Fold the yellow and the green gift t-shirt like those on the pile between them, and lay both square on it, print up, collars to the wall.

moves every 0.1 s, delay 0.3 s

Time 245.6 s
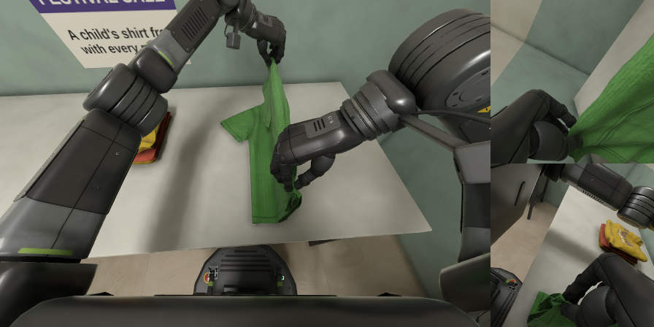C559 R523571280499599483401501512001t514534625i521550626m506551626r488548622l472549610e614562281 L526571385517592534402518502000t515459625i520443625m501449627r487453622l472451609e452547309 E500550

hold
hold
hold
hold
L498499499
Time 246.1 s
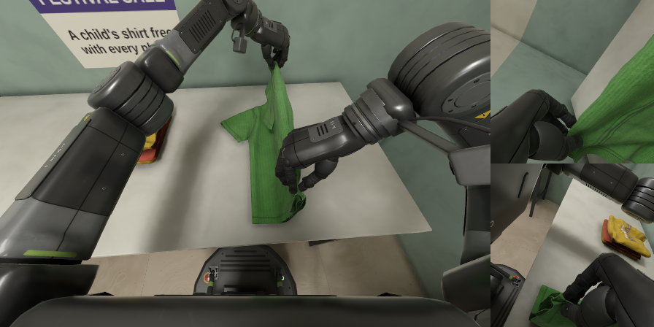C559 R524571280500599483401502512001t514534625i521550626m506551626r488547622l472549610e614563281 L526571385517593534402517502000t515459625i520443625m501449627r487453622l472451609e453547309 E500550

L497499499
hold
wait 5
R495500498 L495499499
R492501498 L491500499
R489502499501499500500 L488501499499500499500
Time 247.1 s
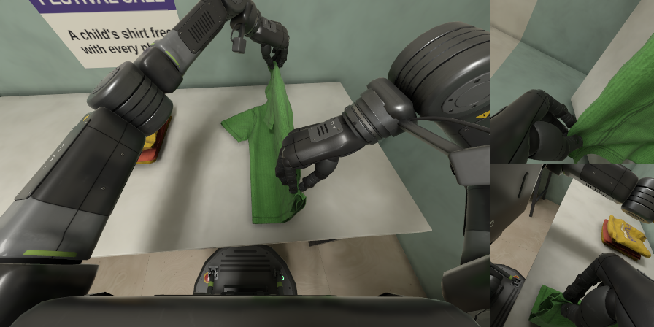C559 R524571280500599483401502512001t514534625i521550626m506551626r488547622l472549610e614563281 L526571385517593534402517502000t515459625i520443625m501449627r487453622l472451609e452547309 E500550

R489502499 L489502498
R489503499 L489503499499500500500
R489503498501500500500 L489504499499500500500
R489505498501499500500 L488505499
R488507498502499499500 L487506498499499499500
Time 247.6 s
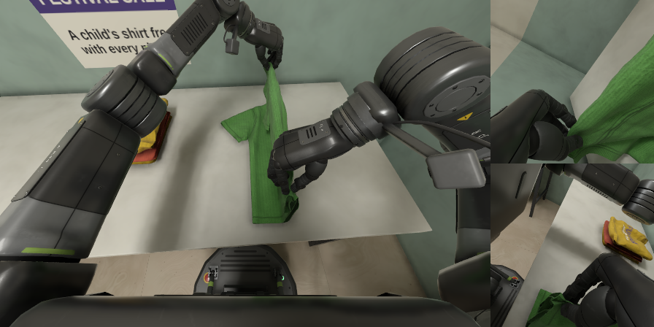C559 R520573280500599483401502511001t514534625i521550626m506551626r488547622l472549610e611563284 L522573385517593533402518502000t515459625i520443625m501449627r487453622l472451609e448549310 E500550

R487509499502499498500 L486508499499500498500
R486510499502499498500 L485509499498500498500
R487510499 L486510499498500498500
R487510498501499499500 L487510499
R487510498502499499500 L487510499499500498500
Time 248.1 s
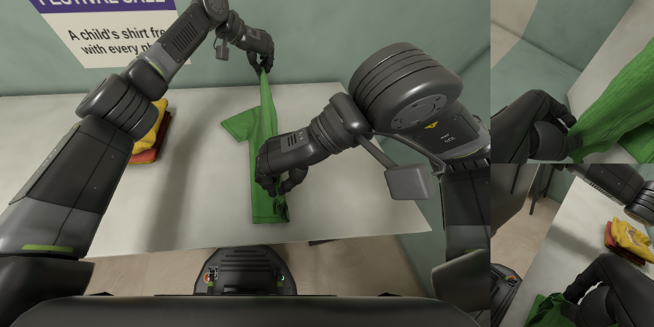C559 R514577280502599486400503509001t514534625i521550626m506551626r488547622l472549610e605565289 L515577385519593531402520501000t515459625i520443625m501449627r487453622l472451609e443553310 E500550

R487510498502499498500 L486509499
R487510499502499498500 L486510499499500498500
R487509499 L486509499499500498500
R487510499501499499500 L486510499
R487510499502499499500 L487510499499500499500
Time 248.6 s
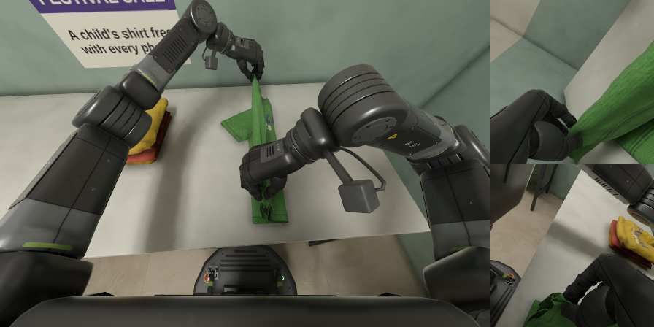C559 R508583280505599489400506508001t514534625i521550626m506551626r488547622l472549610e599567293 L509583385522593529403523501000t515459625i520443625m501449627r487453622l472451609e437558309 E500550

R487510498502499498500 L487509499498500498500
R488510498 L487510499e493504498
R488510499502499499500 L487510499499500499500
R488510499502499499500 L487509499499500498500
R489510499502499498500 L488510499
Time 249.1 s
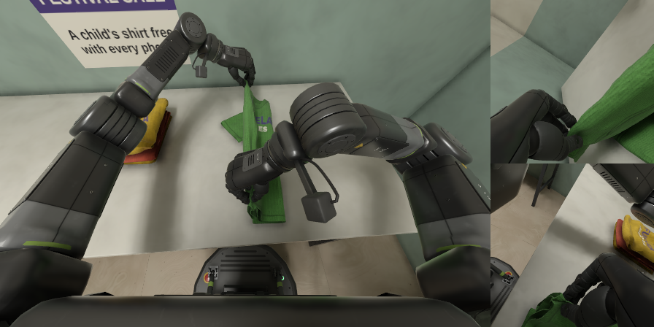C559 R501589280508599491401508506001t514534625i521550626m506551626r488547622l472549610e592570296 L501589385525593526403525500000t515459625i520443625m501449627r487453622l472451609e433562308 E500550

R490510499501499498500 L488511499499500498500
R490510499501499498500 L489510499499500498500
R490510499502499498500 L490510499499500498500
R491511498502499497500 L490511498499500499500
R491511499 L490510498499500499500
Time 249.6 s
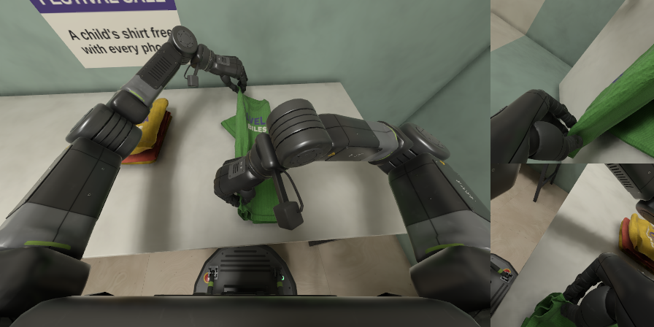C559 R495595280511599494401511505001t514534625i521550626m506551626r488547622l472549610e586572299 L496595385528593525404529500000t515459625i520443625m501449627r487453622l472451609e429566307 E500550

R491511499501499498500 L490510499499500498500
R491510499501499498500 L490510499498500498500
R491511499502499497500 L489511499
R491511499 L490510499499500498500
R491511499502499498500 L490511499
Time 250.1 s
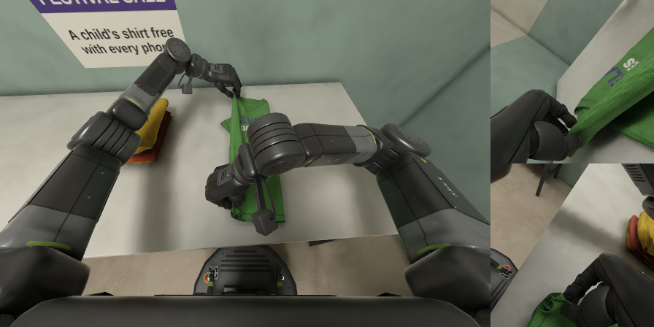C559 R491601280516599496401516503001t514534625i521550626m506551626r488547622l472549610e579574300 L490601385531593522405531499000t515459625i520443625m501449627r487453622l472451609e427569306 E500550

R491510498502499498500 L490510499499501498500
R491510499502499497500 L490510499499501498500
R492510499 L491509498
R495506499 L495506498
L498501499
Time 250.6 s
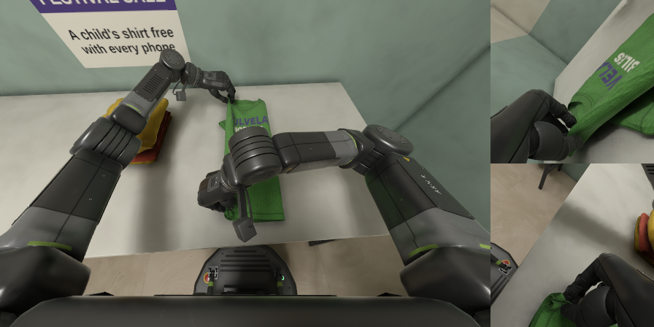C559 R487606280520598499402520502001t514534625i521550626m506551626r488547622l472549610e573575302 L486606386534592521406534499000t515459625i520443625m501449627r487453622l472451609e427572305 E500550

R500499499
hold
hold
hold
hold
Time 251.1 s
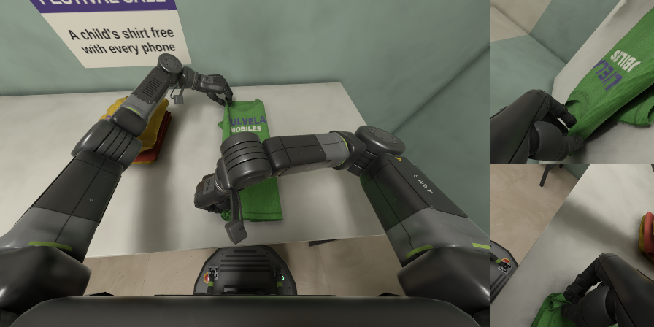C559 R485608281520598499402520502001t514534625i521550626m506551626r488547622l472549610e571576302 L484608386534592520406535499000t515459625i520443625m501449627r487453622l472451609e427572304 E500550

R501499500 L502499498
hold
L501499499
R501499499
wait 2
R501499499500500499500
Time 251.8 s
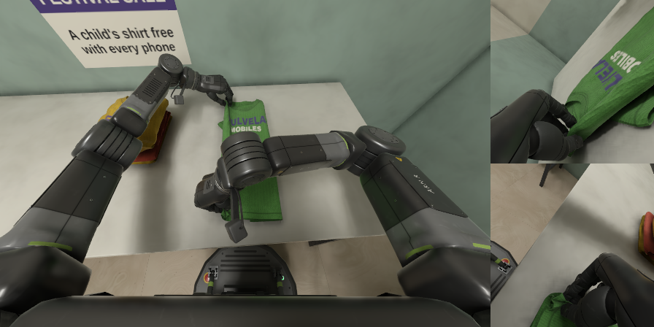C559 R485608281520598499402520502001t514534625i521550626m506551626r488547622l472549610e572576302 L484608386534592520406535499000t515459625i520443625m501449627r487453622l472451609e427573304 E500550

hold
R500499499
hold
hold
hold
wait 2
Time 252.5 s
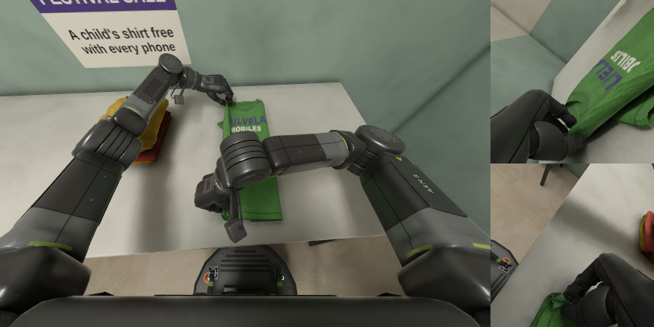C559 R485608281521598499402521502001t514534625i521550626m506551626r488547622l472549610e571576302 L484608386534592520406535499000t515459625i520443625m501449627r487453622l472451609e427572304 E500550

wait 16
Rt505534485i498481491m499490495r500501500l500501500 Lt504466482i500516493m504512493r500499500l500499500
R500499499t503519493i500497498m499502498r499509501l498509501 Lt502483492i500504498m502501497r499489501l498492502
Rt501494499i500517501m499517501r499527502l498522502 L500498498t500511499i500487500m501485499r499478502l498478502
Rt501479500i500526500m500528500r499527500l499528500 Lt499525500i500479500m499474498r499473500l500472500
Rt500474500i499524499m500524499r501520499l501519499 L500499499t498532500i500478500m501477499r501481499
Rt500482500i500517499m500514499l502512498 L500499499t499521500i500487500m501486499r502492498
Rt500494500r501506499l502507499 Lt499508500m500494500r501493499l501494499
Ri500503500 Lm500497500l501496499
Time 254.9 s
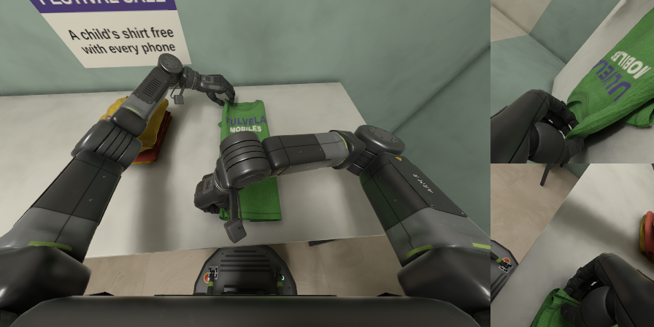C559 R485608281521598499402521502040t515519625i521573626m504576626r487575622l471576611e571576302 L484608385534592520406535499039t516479625i521424625m504426625r486426622l471424610e427573304 E500550

Lt500499500
hold
R500499499
R499499499 L500499499
L499499499
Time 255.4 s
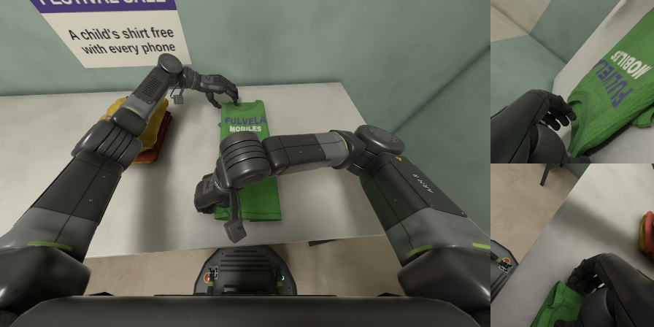C559 R485608281521598499402521502053t515513625i521581625m504580625r488581621l472583610e571576302 L484608385534592520406535499052t515487624i521419625m504420625r487419621l472417609e427573304 E500550

R498499499 L497498499
R498499499 L497498498
R497499499 L497498498
R497499499 L497499499
L496498499
R498498500 L497497499
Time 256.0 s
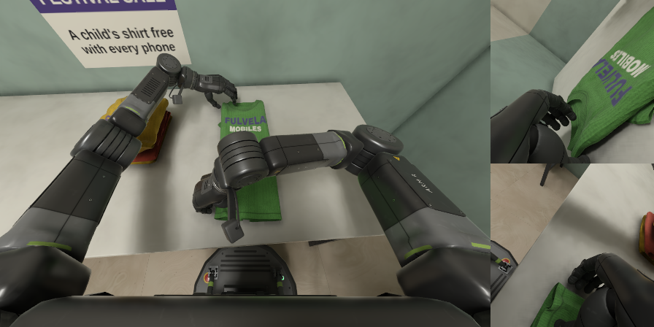C559 R484608281521598499402521502053t515513625i521581625m504580625r488581621l472583610e570576302 L483608385534592520406535499052t515486624i521419625m504420625r487419621l472417609e426573304 E500550

R498498500 L497497499
R497498499 L497497499
R497497499 L496497499
R497496499 L496496498
R497495499 L495495498
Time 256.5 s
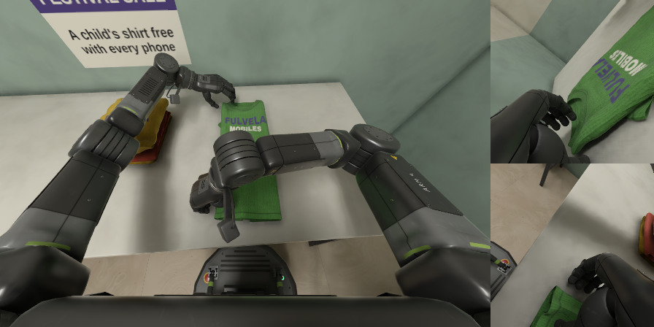C559 R482608281521598499402521502053t515513625i521581625m504580625r488581621l472583610e568575302 L481608386534592520406535499052t515486624i521419625m504420625r487419621l472417609e425572304 E500550

R497495499 L496494498
R496493499 L496492499
R496491499 L495490499
R495487499 L494487499
R495484499 L494484499
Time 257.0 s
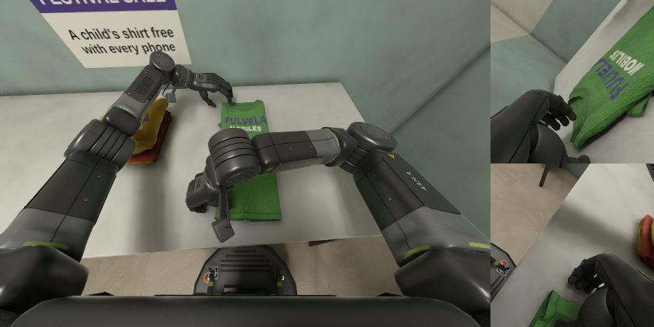C559 R480606281521598499402521502053t515513625i521581625m504580625r488581621l472583610e566574303 L478605385534592520406535499052t515486624i521419625m504420625r487419621l472417609e423571304 E500550

R495481499 L493480499e494489501
R497479500500501501500 L493478497499499500500e491489500
R504478502501502503500 L493478492498498499500
R512478504501504504500 L493478487497496499500
R515478504501504504500 L492478484497496499500
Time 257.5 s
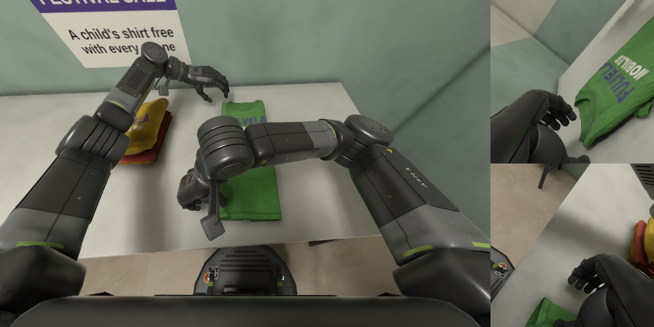C559 R478599281521598499402521502053t515513625i521581625m504580625r488581621l472583610e562569305 L475598386534592521406535499052t515486624i521419625m504420625r487419621l472417609e420567304 E500550

R517480507501506504500 L493479483497495499500
R523487514501509505500 L495486481496492499500
R529494520500513505500 L498494479495490500500
R533497523500515505500 L499496478494489500500
R534497523500515505500 L500495478494488500500e475499484
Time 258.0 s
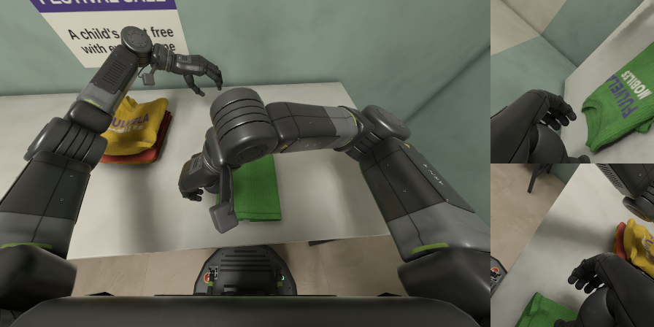C559 R484588284514599500402514511053t515513625i521581625m504580625r488581621l472583610e572566304 L471588379534592519407536490052t515486624i521419625m504420625r487419621l472417609e408568299 E500550

R533497523500514505500 L499496478494488500500
R532496523500514505500 L499495478494489500500
R532497523500514505500 L499496478494489500500
R532497523500514505500 L499496479494489500500
R532497523500515505500 L498496479494489500500
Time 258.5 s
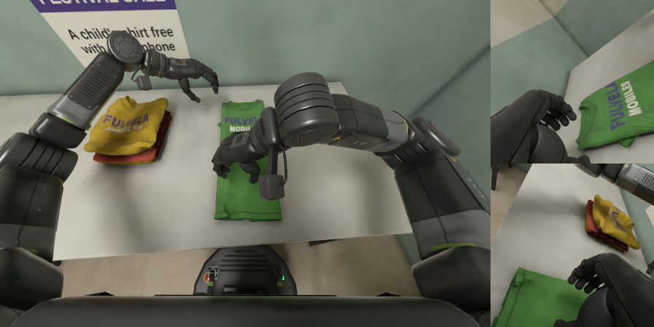C559 R502586297503600497408504538053t515513625i521581625m504580625r488581621l472583610e594568296 L469586367530594515412533465052t515486624i521419625m504420625r487419621l472417609e394568290 E500550

R532497523500515505500 L498496479494489500500
R533497523500515505500 L498495478495488500500
R532497523500514505500 L498495478495488500500
R532496523500514505500 L498495478494489500500
R532497523500515505500 L499496479494489500500
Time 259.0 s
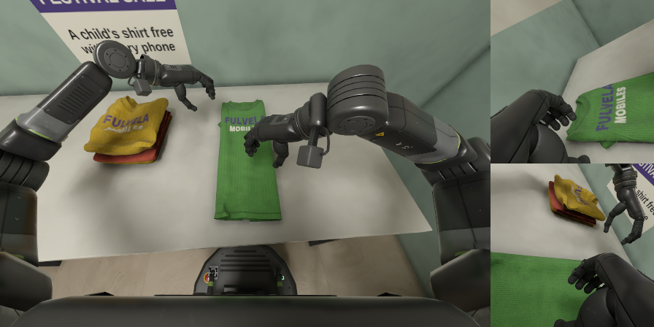C559 R518585309493600497421496561053t515513625i521581625m504580625r488581621l472583610e612570282 L468585356527596511421529445052t515486624i521419625m504420625r487419621l472417609e386566283 E500550

R532497523500515505500 L499496479494489500500
R528497520500513504500 L498496481495490500500e492491492
R516498511500507502500 L499497489497494500500
hold
R500499500
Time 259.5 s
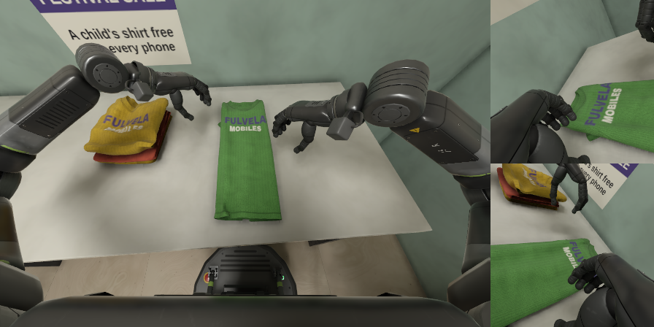C559 R534584321484599500439490579053t515513625i521581625m504580625r488581621l472583610e622568270 L467583346525597507434522428052t515486624i521419625m504420625r487419621l472417609e380562277 E500550

hold
hold
hold
hold
R499499498
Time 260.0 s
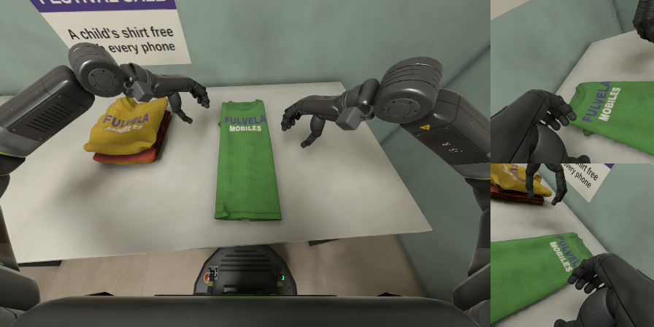C559 R535584322483599500441490580053t515513625i521581625m504580625r488581621l472583610e623568269 L466583345525597507435522427052t515486624i521419625m504420625r487419621l472417609e379562277 E500550

hold
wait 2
R493504504499502501500t500497500i500503500m500504500r500504500l500504500 L508505495497497500500t500504500i500497500m500496500r500496500l501498500
R487509510497504502500t500496500i500504500 L517510492495494500500i500496500
R483513512497505503500i500503500 L522513490495492499500t500504500
R483512513497505503500 L522513490495492499500l500498500
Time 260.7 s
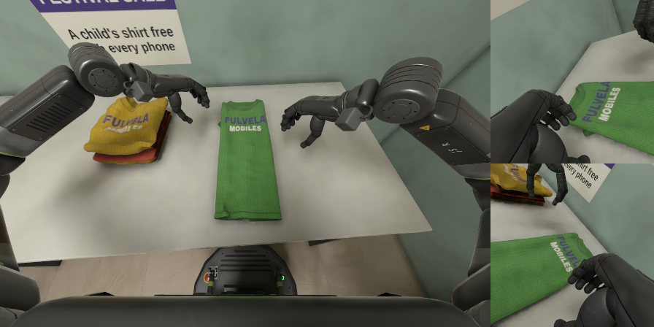C559 R534584323483599500442490581054t515512625i521581625m504581625r488582621l472584610e622569270 L467583344525597506436521426053t515487624i521419625m504419625r487418621l473417609e380562278 E500550

R483512512497505503500 L522513490494492499500r500499500
R484512512497505503500 L522513490494492499500l499498500
R483513512497505503500 L522514490494492499500
R484512511497505503500 L521513490495492499500
R485511511497505503500 L520512491495492499500
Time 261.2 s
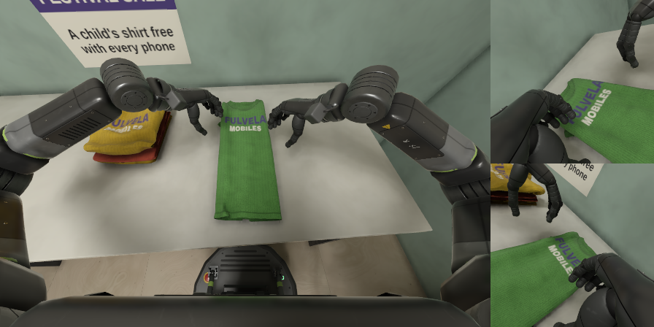C559 R525591330477597496449492586060t515509625i521584625m504584625r488585621l472587610e614574277 L479591339526597499448513416060t515491624i521416625m504416625r487415621l473413609e385565283 E500550

R487511509498505502500 L517512492495493500500
R489511506499503502500 L513512494496495500500
R492511503500502501500 L509511496
R495511501 L506511498500498500500
R497511499500501500500 L504511498
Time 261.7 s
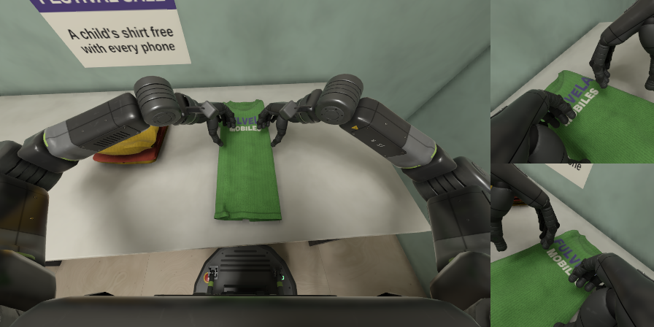C559 R518598335473596493457494590060t515509625i521584625m504584625r488585621l472587610e608579281 L488598335527596494459506409060t515491624i521416625m504416625r487415621l472413609e392570288 E500550

R498510499500502500500 L502511499
R498511499 L502511499500499500500e501503499
R497510499 L502511500
R498510499500501500500 L502509499501499500500
R499506499 L502506499500499500500
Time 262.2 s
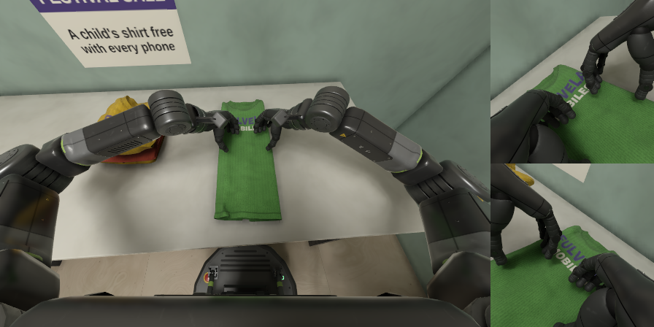C559 R516605336472596494459494591060t515509625i521584625m504584625r488585621l472587610e607582281 L490605335527596494462505408060t515491624i521416625m504416625r487415621l472413609e394573288 E500550

hold
R500499499
hold
hold
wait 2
R500499500
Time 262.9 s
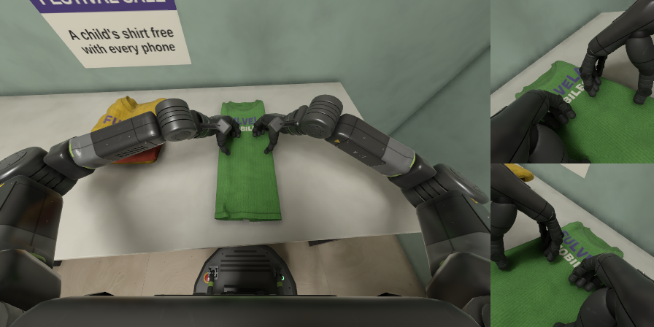C559 R515607336472596494460494591060t515509625i521584625m504584625r488585621l472587610e606584280 L491607335527596494462505407060t515491624i521416625m504416625r487415621l472413609e394574288 E500550

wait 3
L500500499
R500500499 L500501499
R499502499 L501502499
R499503499 L501502499
R499503499 L501502499
R499502499 L501502499
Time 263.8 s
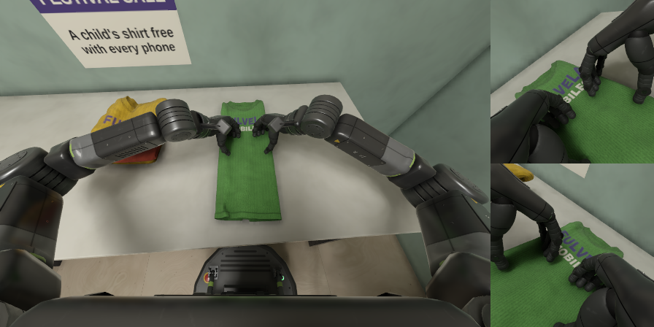C559 R515608336472596494460494591060t515509625i521584625m504584625r488585621l472587610e606584280 L491608335527596494462505407060t515491624i521416625m504416625r487415621l472413609e394575288 E500550

R499502499 L501502499
R499502499 L501502499
R499503499 L501502499
R499503499 L501502498
R499503499 L501502498
